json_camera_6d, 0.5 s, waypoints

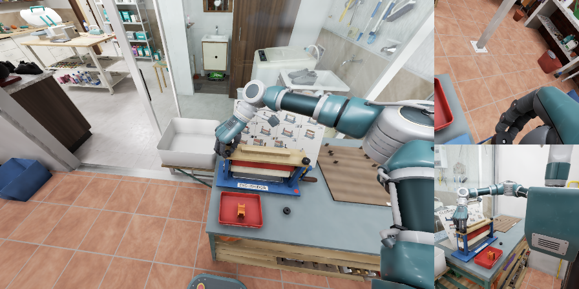R 39 29 560, 0 69 72, -87 35 -34, 17, tips 14 29 124, 24 62 125, 6 62 126, -10 42 56, -22 42 51. Base. Camera 622, 0 -69 -72
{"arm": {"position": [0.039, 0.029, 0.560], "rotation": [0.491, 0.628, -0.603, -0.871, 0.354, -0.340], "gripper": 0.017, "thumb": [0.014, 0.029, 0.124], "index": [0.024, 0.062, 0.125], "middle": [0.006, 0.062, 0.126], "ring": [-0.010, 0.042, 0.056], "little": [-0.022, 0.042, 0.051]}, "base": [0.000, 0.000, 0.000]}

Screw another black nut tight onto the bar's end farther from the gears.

{"arm": {"position": [0.041, 0.028, 0.559], "rotation": [-0.424, 0.652, -0.628, -0.906, -0.312, 0.288], "gripper": 0.003, "thumb": [0.018, 0.051, 0.117], "index": [0.022, 0.051, 0.121], "middle": [0.005, 0.050, 0.120], "ring": [-0.011, 0.042, 0.056], "little": [-0.022, 0.042, 0.051]}, "base": [0.000, 0.000, -0.001]}
